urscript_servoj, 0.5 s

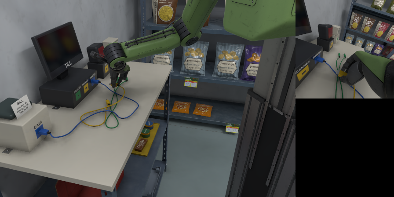R joints -14 41 100 -103 139, 297 -516 69, 18 -24 -95, -65 -76 7, 12, tips 13 35 124, 23 62 126, 5 62 125, -10 44 55. Torso joints 810. Base. Camera 496 444 539, -30 -82 -49, -94 34 0
servoj([-0.2394, 0.7125, 1.7395, -1.8037, 2.4325])
rq_move(223)
set_thumb([0.013, 0.035, 0.124])
set_index([0.023, 0.062, 0.126])
set_middle([0.005, 0.062, 0.125])
set_ring([-0.010, 0.044, 0.055])
set_torso([0.810])
set_base([0.000, 0.000, 0.0000])

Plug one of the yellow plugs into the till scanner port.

servoj([-0.0330, 0.6742, 1.4886, -1.6085, 2.2799])
rq_move(254)
set_thumb([0.019, 0.066, 0.111])
set_index([0.021, 0.044, 0.119])
set_middle([0.005, 0.048, 0.118])
set_base([0.000, 0.000, 0.0002])
